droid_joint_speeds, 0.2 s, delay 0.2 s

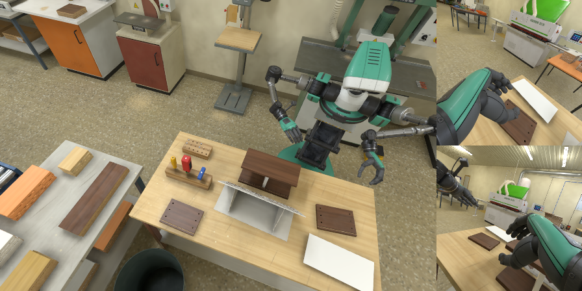R joints 131 79 -116 111 -17 28 133, 539 -172 253, 18 70 -69, 65 44 62, 45, tips 15 17 124, 21 77 125, 4 77 125, -12 78 122, -28 80 109. L joints 146 41 -124 115 -127 85 -14, 622 194 276, 80 -15 -58, -24 -97 -9, 42, tips 15 -18 124, 21 -75 126, 3 -75 125, -13 -76 122, -28 -78 109. Torso joints 175. Base. Camera 1454 -170 1209, -53 -30 -80, -52 85 3

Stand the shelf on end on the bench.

[-0.67, 0.17, 0.38, 0.10, 1.54, -0.22, -1.25, 0.52, 0.000, 0.000, 0.000, 0.000, 0.000, 0.000, 0.000, 0.000, 0.000, 0.000, 0.000, 0.000, 0.000, 0.000, 0.000, 0.00, 0.00, 0.00, 0.00, 0.00, 0.00, 0.00, 0.56, 0.000, 0.000, 0.000, 0.000, 0.000, 0.000, 0.000, 0.000, 0.000, 0.000, 0.000, 0.000, 0.000, 0.000, 0.000, 0.000, 0.000, 0.000, 0.00]
